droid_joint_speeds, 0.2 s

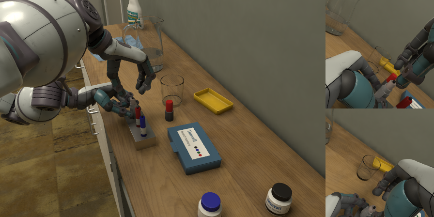R joints 144 20 -101 102 -108 65 -111, 756 141 140, 0 0 -100, 94 35 0, 35, tips 21 31 153, 33 86 154, 9 86 154. L joints 55 31 -28 132 -11 -78 122, 751 145 59, 78 -50 -38, -54 -84 1, 4, tips 22 -41 153, 24 -77 155, 9 -55 79. Torso joints 286. Base. Camera 797 -548 556, 6 81 -58, 100 -9 -2

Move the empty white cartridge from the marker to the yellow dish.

[-0.06, 0.00, -0.04, 0.04, -0.10, -0.03, 0.07, 0.78, 0.000, 0.011, 0.000, 0.000, -0.010, 0.000, 0.000, -0.018, 0.000, 0.00, 0.00, 0.00, 0.00, 0.00, 0.00, 0.00, 1.00, 0.007, -0.002, 0.001, 0.000, 0.000, 0.000, 0.000, 0.000, 0.000, 0.000, 0.000, 0.000, 0.00]
